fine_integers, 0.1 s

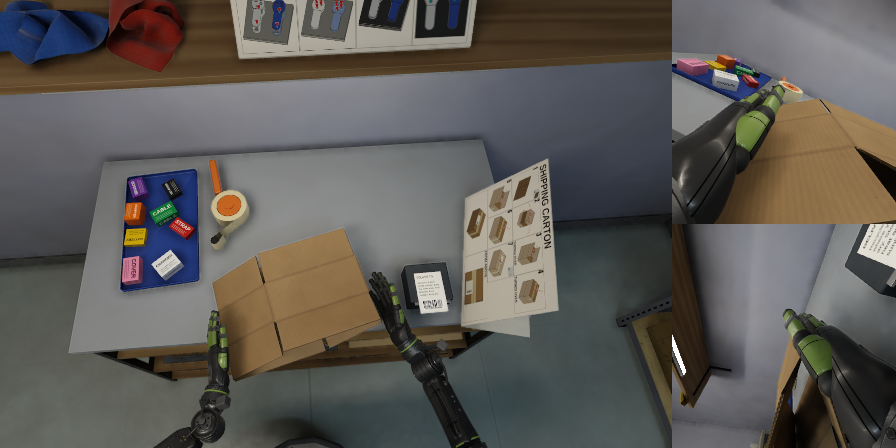R 541 -232 135, 28 87 40, 95 -22 -21, 30, tips 55 104 74, 27 144 97, 5 153 102, -18 145 97, -40 123 85. L 501 95 65, 62 -68 -40, -78 -58 -22, 30, tips 55 -104 74, 27 -144 97, 4 -153 102, -17 -145 97, -40 -123 84. Base. Camera 244 -113 1237, 44 -5 -90, -9 -100 1
54129,-23179,13533,-11238,-6337,-14506,2983,5532,10369,7430,2673,14365,9659,455,15340,10172,-1806,14481,9695,-4027,12275,8518,50114,9467,6542,20586,-12241,14912,2966,5501,-10375,7444,2692,-14377,9679,415,-15306,10192,-1733,-14458,9700,-4009,-12324,8436,0,0,0

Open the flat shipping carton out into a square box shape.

57777,-21597,13563,-11324,-6203,-14520,2967,5532,10364,7437,2678,14300,9726,435,15272,10190,-1804,14551,9676,-4032,12274,8521,51130,7793,4798,20801,-12184,14965,2967,5504,-10370,7447,2700,-14373,9685,407,-15309,10187,-1726,-14461,9694,-4036,-12238,8475,2,-3,2
